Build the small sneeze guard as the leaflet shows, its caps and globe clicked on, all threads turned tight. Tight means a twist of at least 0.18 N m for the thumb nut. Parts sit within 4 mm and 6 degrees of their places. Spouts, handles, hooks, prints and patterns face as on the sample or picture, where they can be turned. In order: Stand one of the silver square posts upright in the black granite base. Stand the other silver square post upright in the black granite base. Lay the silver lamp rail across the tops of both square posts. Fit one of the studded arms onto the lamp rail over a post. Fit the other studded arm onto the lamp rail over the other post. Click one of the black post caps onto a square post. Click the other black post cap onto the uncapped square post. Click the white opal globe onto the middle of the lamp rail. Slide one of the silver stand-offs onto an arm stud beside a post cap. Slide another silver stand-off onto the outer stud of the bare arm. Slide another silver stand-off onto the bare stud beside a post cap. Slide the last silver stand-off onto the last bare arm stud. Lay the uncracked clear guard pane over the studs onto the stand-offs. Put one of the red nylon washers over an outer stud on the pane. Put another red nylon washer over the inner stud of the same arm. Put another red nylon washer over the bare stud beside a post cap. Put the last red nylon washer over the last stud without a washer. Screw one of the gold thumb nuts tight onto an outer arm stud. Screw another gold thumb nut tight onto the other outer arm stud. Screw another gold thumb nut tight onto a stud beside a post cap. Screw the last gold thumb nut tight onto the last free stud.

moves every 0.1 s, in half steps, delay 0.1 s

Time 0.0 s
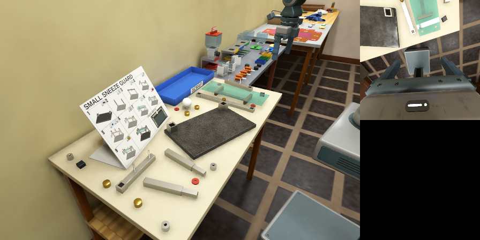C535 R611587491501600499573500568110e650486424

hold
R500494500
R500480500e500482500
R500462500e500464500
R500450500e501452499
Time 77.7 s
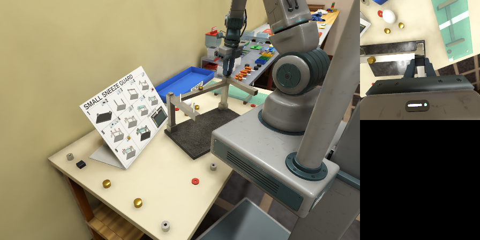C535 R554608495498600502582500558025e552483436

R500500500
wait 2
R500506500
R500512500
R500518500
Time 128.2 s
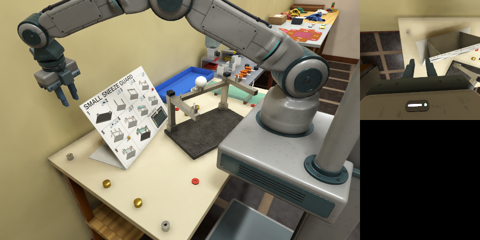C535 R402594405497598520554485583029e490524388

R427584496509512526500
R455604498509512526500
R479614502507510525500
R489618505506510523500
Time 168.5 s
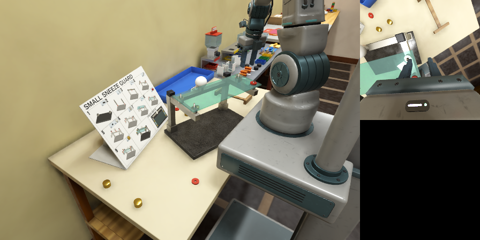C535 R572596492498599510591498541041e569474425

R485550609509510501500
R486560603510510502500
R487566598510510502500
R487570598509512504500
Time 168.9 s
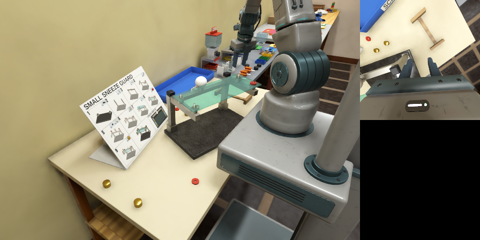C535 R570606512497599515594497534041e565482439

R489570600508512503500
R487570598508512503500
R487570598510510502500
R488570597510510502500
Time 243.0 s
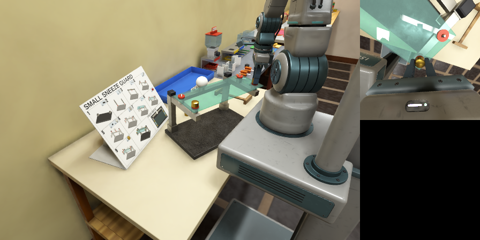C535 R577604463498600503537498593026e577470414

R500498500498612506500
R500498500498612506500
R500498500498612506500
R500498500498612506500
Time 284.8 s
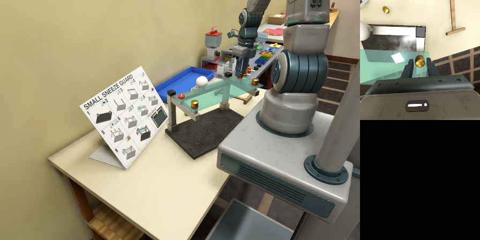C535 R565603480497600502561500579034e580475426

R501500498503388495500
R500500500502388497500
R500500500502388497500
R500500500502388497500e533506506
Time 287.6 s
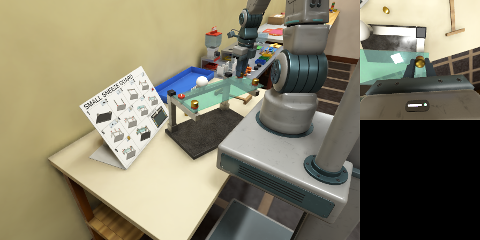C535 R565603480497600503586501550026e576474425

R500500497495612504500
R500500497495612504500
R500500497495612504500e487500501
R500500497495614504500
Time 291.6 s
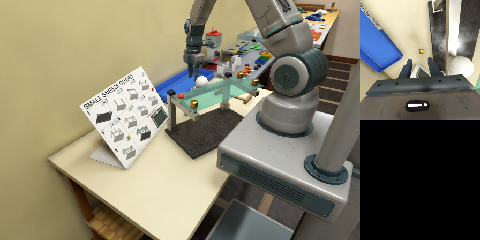C535 R509616496500600500557500418042e538493441

R432554516500444500500
R462568502500460500500
R492584487500476500500
R516590474502490501500
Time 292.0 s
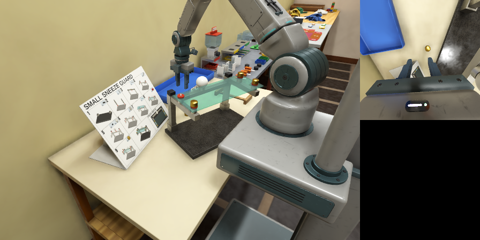C535 R501630496500600499579500438042e532504449

R526588470
R527574472
R522558479
R511534488
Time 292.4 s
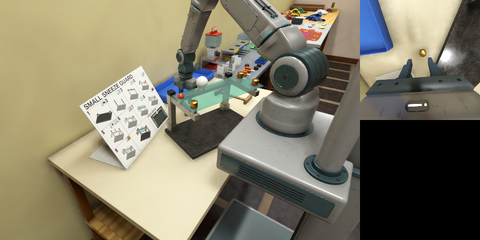C535 R505646491500600500580501440042e530511453

R506516492
R501504498
hold
hold
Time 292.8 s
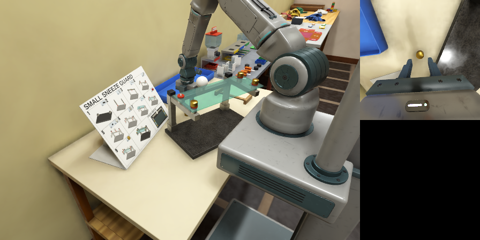C535 R506648490499600500580501439042e529512453

hold
R500516500
R498534499
R498544499
R498542499
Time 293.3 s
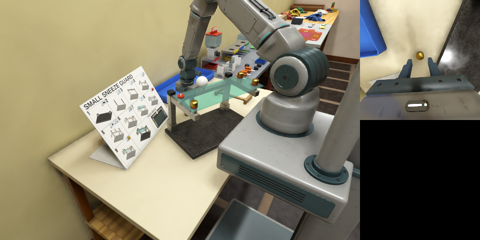C535 R506651490500600500580500439042e529514455

R501540498
R500536500
R499520502
R500508500
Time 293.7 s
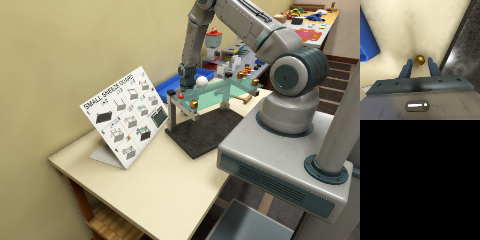C535 R506660490500600500580501439042e527521457

hold
R501500498500500497460
R500498500500500497460
R500498500500500500470
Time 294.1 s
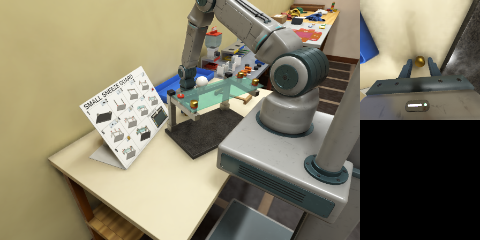C535 R506661490501600500580500439026e525522457

hold
hold
hold
R498470499e512476494
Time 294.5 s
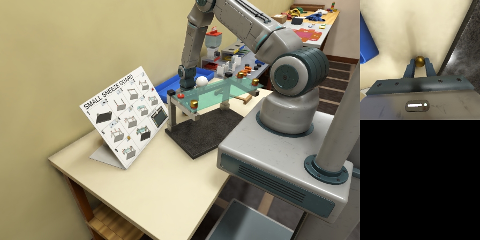C535 R506660490500600500579500439026e526522458

R499438502
R490410510
R481400521
R470394528
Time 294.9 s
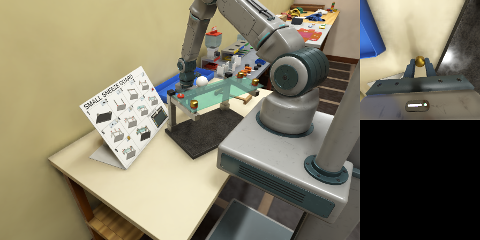C535 R505647491500600500579500439026e530511453

R469394530500498500500
R472402519500486500500
R478412504500472500500
R485432480500456500500
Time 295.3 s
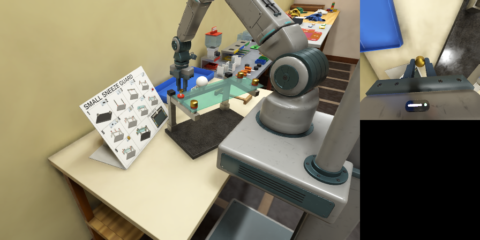C535 R499627496500600500583500445026e533501446

R493448458501442498500
R499458443501430498500
R498460437501424498500
R499460436500422500500e538460473
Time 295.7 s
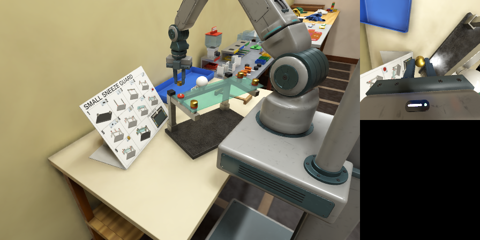C535 R497616487500600501599500485026e539492440

R499460436500422500500e540462474
R500460437501422498500e537464472
R499462436503422500500
R497464434501424498500
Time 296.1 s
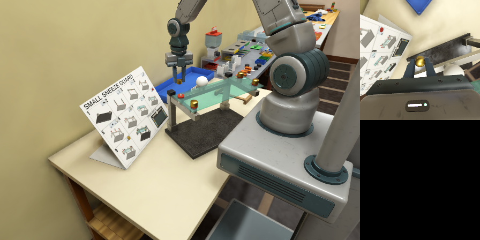C535 R497607474500600502592500540026e546484434

R500466434501424498500
R498470433501422498500
R499472431501422498500
R501476430502422497500
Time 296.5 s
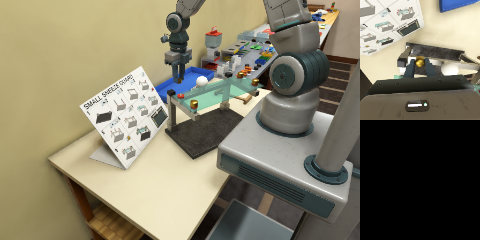C535 R496601461499600503557499582026e552479427

R499478428502424497500
R499480428501424498500
R498480430501424498500
R500482434501428498500
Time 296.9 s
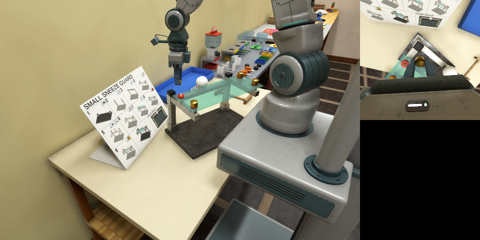C535 R496596446498600503505497600026e556475420

R500486441501438498500
R498490457501454498500
R500494473501470498500
R500496486500484500500
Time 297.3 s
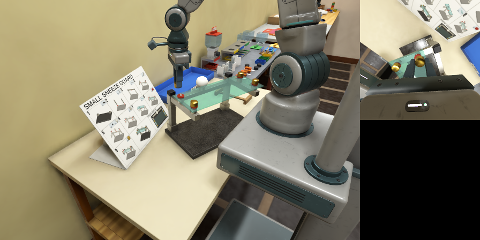C535 R496594436498600504468496595026e557473416

hold
R498498499
R500500500500500500500
R500500500
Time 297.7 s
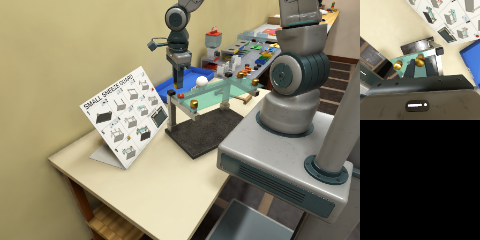C535 R496593434498600504462496592026e558473415

hold
R502502501
R511520508
R521536512
R518538510
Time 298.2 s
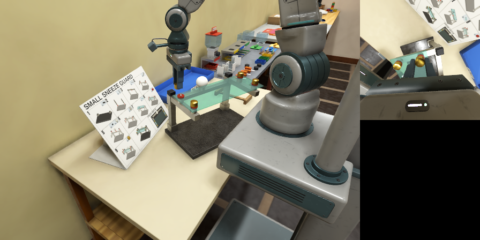C535 R497596435498600504462496592026e557473417

R508532506
R502524501
R500520500e490510518
hold
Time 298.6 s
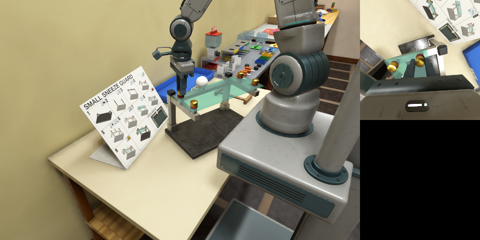C535 R499602436498600504461496592026e555475420

hold
hold
hold
R500502500500506500500
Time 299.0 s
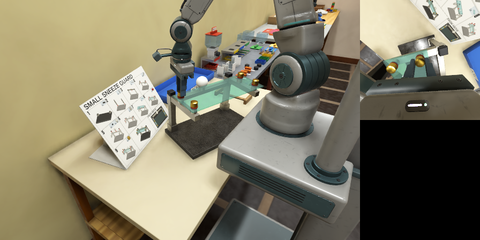C535 R499602436498600504462496592026e555475421

R500500500500544500500
R500500500498584503500
R500502500498606503500
R500502500498610503500
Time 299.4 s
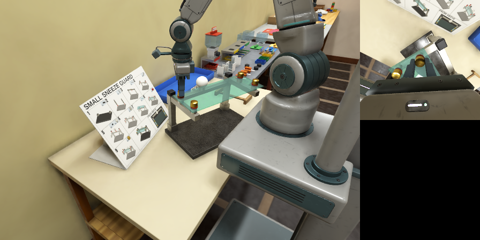C535 R499602436498600504509497600026e553475418

R499500502499610504500
R499500502499610504500
R499500502499610504500
R500500500499612504500
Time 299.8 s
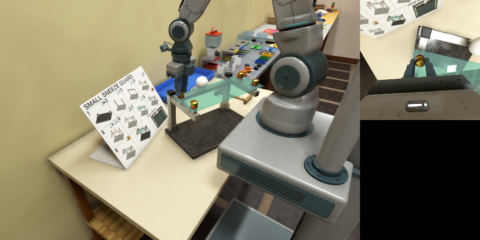C535 R499602436498600503576499564026e550474413

R502500501499612504500
R502500501499610504500
R500500503498610503500
R500500503498610503500
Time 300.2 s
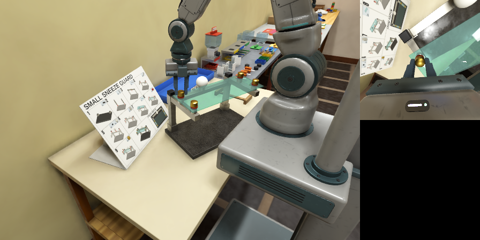C535 R499602436498600504600502501026e549474410

R502502501499610504500
R502502501499610504500
R502500501498610503500
R502500501497610505500e492500490
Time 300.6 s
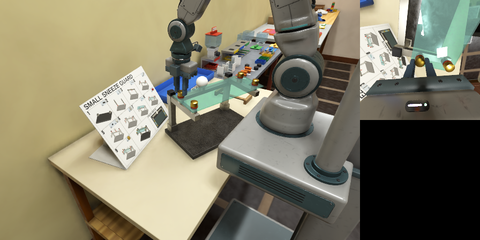C535 R499602436498600504564504424026e546474405

R502502501498610503500
R502502501498604503500
R503502500498568503500
hold
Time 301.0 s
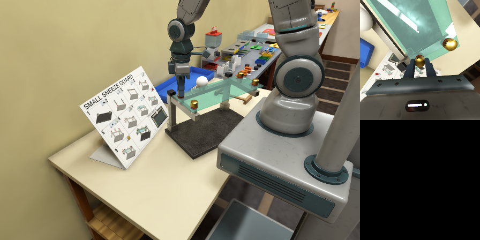C535 R499602436498600504502504400026e544474403

R501500498500504500500
hold
hold
R502502501500498500510
R502502501500498500509
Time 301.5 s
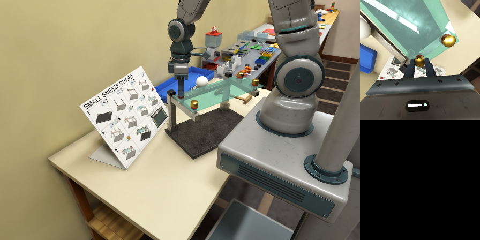C535 R499602436498600504500504400026e544474403

R500500500
hold
R500500500500494500500
R500500500501456498500
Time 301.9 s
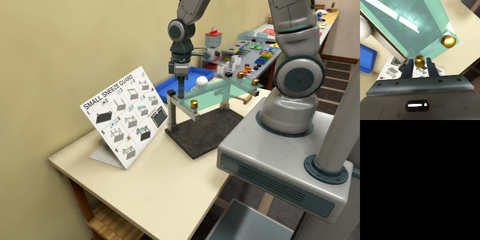C535 R499603436498600504501504400035e544474403

R500500500502416497500
R500500500503392495500
R500500500503388495500
R500500500503388495500
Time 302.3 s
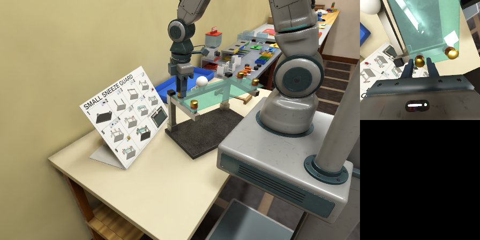C535 R499603436498600504557504418035e546474406

R502500501503390495500
R502500501503388495500
R500500500502388494500e514502525
R500500500502388494500
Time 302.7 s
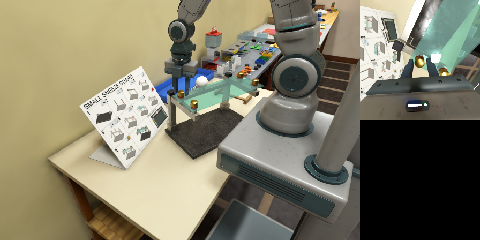C535 R499603436498600504596503473035e547474408

R499500502501390496500
R500500500502388497500
R500500500503388495500
R502500501503388495500
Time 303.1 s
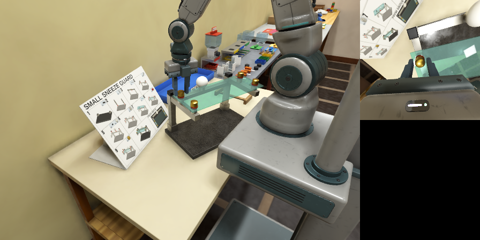C535 R499603436498600504587500550035e550474413

R500500500503388495500
R500500500502388494500
R500500500502390494500
R500500500503390495500e517506529
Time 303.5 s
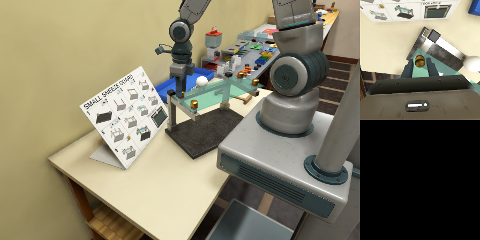C535 R499603436498600504515497599035e553475418

R502500501503388495500
R502500501503388495500
R500500500502388494500
R501500498502390494500
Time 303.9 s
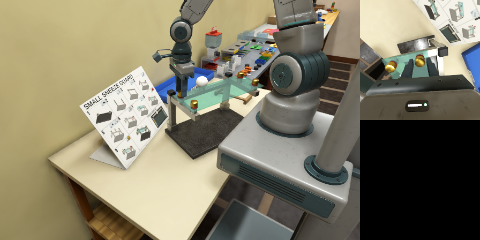C535 R499603436498600504440495580035e556476424

R500500500501390496500
R500500500502388497500
R500500500502388497500
R502500501503388495500
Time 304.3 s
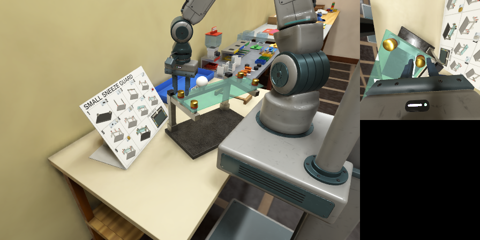C535 R499602436498600504401497513035e560479430

R502502501502396494500e519520545
R500502500502432497500
hold
R498498499500496500500
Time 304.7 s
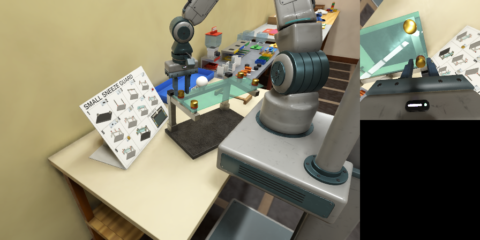C535 R499603436498600504411500455035e562481436

R500498500500502500466
hold
hold
R502500501500500500500
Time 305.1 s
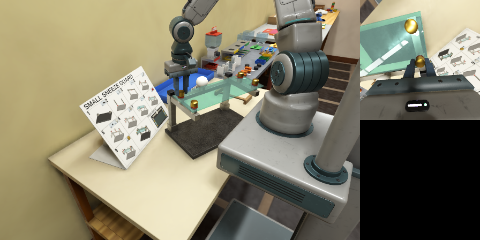C535 R499602436498600504411500455026e562481436

R502500501500508500500
R502502501499544502500
R502502501498584503500
R502500501497608505500
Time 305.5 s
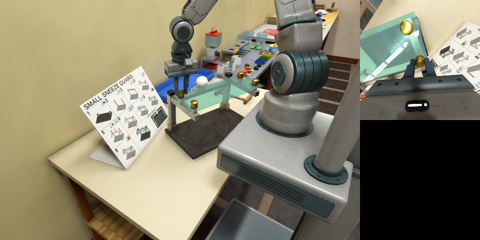C535 R499603436498600504404499473026e561481435

R502500501497614505500
R502500501498614506500
R502500501498612506500
R502500501498612506500
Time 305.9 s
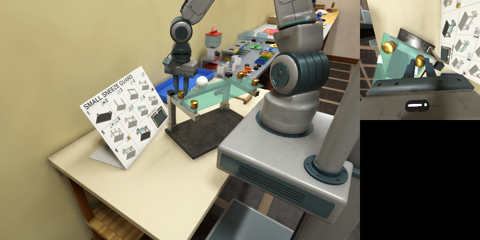C535 R499603436498600504413497550026e557477427

R502500501498614506500
R502500501498614506500
R502500501498614506500
R502500501499612504500
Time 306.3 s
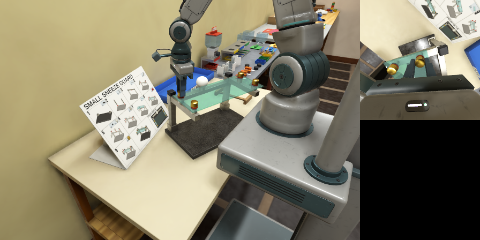C535 R499603436498600503475497597026e554476421

R502500501499612504500e491494479
R502500501499612504500
R500500500499612504500
R500500500499612504500
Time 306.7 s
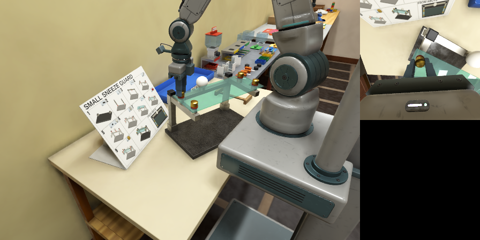C535 R499603436498600503552499585026e552475416

R500500500499612504500
R500500500499612504500
R500500500499612504500
R500500500498612503500
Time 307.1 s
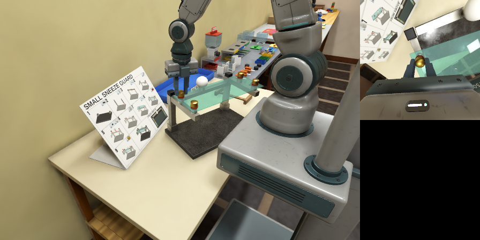C535 R499603436498600503599502513026e549474411

R500500500498610503500
R500500500498610503500
R500500500498612503500
R500500500498612503500
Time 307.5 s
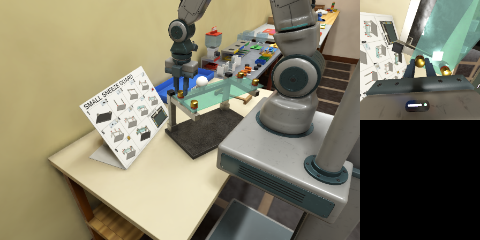C535 R499603436498600503579504438026e546474407

R500500500498612503500
R500500500498612503500
R501500498498604503500
R501500498499568502500
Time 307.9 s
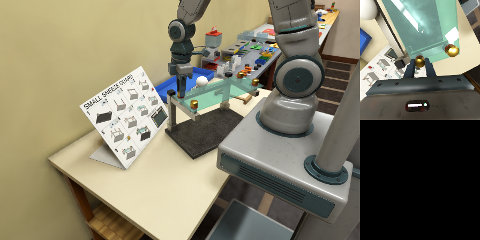C535 R499603436498600504513504401026e544474403

Re500500503
hold
hold
R500500500500500500500
